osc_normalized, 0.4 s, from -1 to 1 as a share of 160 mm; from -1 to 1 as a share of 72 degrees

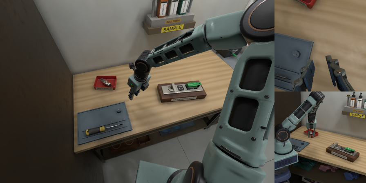R 444 267 131, 12 22 -97, 84 -54 -2, 31. Base. Head 12 51. Camera -6 151 736, 61 13 -78, 21 -98 0

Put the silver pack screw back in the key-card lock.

[-0.245, 0.424, -0.201, -0.024, 0.007, -0.140, 0.60, 0.000, 0.000, 0.000, 0.000, 0.000]
